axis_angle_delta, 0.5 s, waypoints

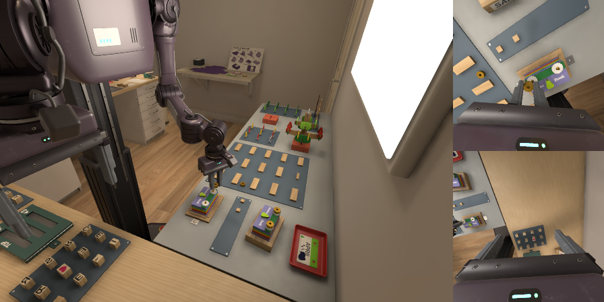R 399 -322 364, 0 0 -100, 0 -100 0, 110. L 374 98 78, 0 1 -100, -44 -90 -1, 20. Base. Camera 702 -410 595, -42 74 -53, 86 51 3

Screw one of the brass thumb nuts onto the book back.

right position: 0.0 0.0 0.0; rotation: -0.76 -0.65 -0.01 0.1
left position: -0.2 -0.9 -0.5; rotation: -0.27 -0.04 -0.96 1.6; gripper: 1.3
base: 0.0 0.0 0.0
